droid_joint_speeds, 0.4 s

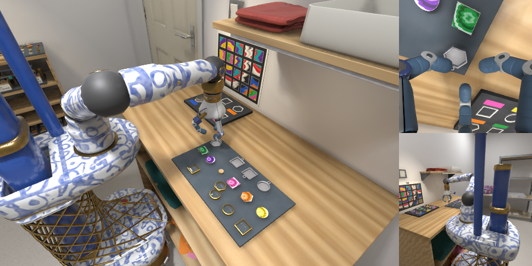R joints -94 -63 -93 106 -65 80 -65, 434 -235 56, 1 0 -100, 13 99 0, 39, tips 0 -28 132, 24 14 132, -24 13 132. Torso joints 438. Base. Camera 66 -732 556, 42 66 -63, 84 -55 -2

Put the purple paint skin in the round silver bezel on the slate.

[0.45, 0.00, 0.00, 0.01, -0.01, 0.00, -0.19, 0.73, 0.000, 0.000, 0.000, 0.000, 0.000, 0.000, 0.000, 0.000, 0.000, 0.000, 0.000, 0.000, 0.000]
